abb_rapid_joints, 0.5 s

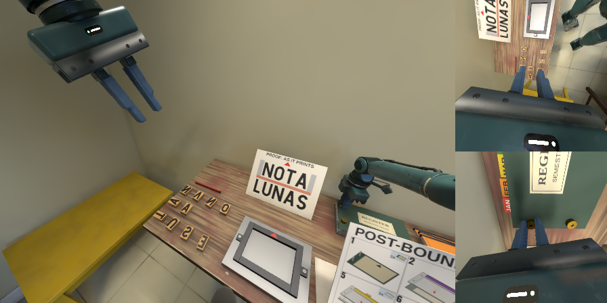R joints 81 50 -111 45 107 -66 -81, 535 -505 53, 0 1 -100, -96 28 0, 16. L joints 142 46 -100 102 -47 88 -68, 379 133 513, 16 -33 -93, -75 57 -33, 24. Torso joints 442. Base. Camera 118 -2 591, 84 -2 -54, -2 -100 0
T_ROB_R: MoveAbsJ [80.9,49.7,-110.7,45.0,106.6,-66.3,-80.8], vmax, fine, tool0;
T_ROB_R: g_MoveTo 15.8;
T_ROB_L: MoveAbsJ [141.8,45.7,-99.6,102.1,-47.0,87.7,-67.8], vmax, fine, tool0;
T_ROB_L: g_MoveTo 23.6;
Set_torso [442.1];
Set_base [0.0,0.0,0.0];

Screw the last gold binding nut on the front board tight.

T_ROB_R: MoveAbsJ [81.9,49.3,-113.7,45.0,108.5,-65.1,-23.1], vmax, fine, tool0;
T_ROB_R: g_MoveTo 0.0;
T_ROB_L: MoveAbsJ [141.7,45.7,-99.6,102.2,-47.0,87.6,-67.8], vmax, fine, tool0;
Set_base [0.0,-0.1,0.0];
